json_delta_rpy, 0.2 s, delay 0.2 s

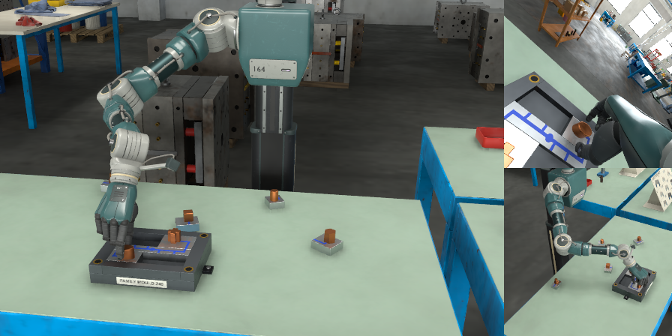R 677 -224 69, 1 -5 -100, 100 8 1, 26, tips 15 18 124, 15 75 125, 6 43 72, -10 40 62, -22 40 56. Base. Camera 1720 231 698, -92 -15 -37, -17 99 1

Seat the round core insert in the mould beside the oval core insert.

{"arm": {"position": {"x": -0.5, "y": 0.8, "z": 7.5}, "grip": 0.28, "ring": {"ring_x": 0.0, "ring_y": 0.0, "ring_z": 1.3}}}
